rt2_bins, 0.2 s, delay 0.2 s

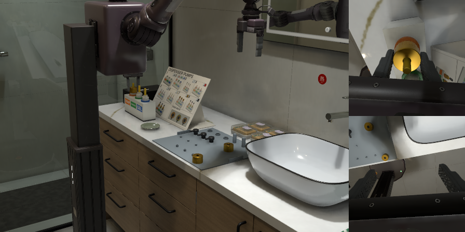R 460 -317 499, 0 0 -100, 0 -100 0, 110. L 366 692 146, 0 0 -100, 99 -17 0, 45. Base. Camera -519 -1685 746, 42 86 -29, 90 -44 0

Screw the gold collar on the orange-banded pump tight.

0 128 128 128 128 128 128 0 128 128 128 129 127 47 165 128 128 128
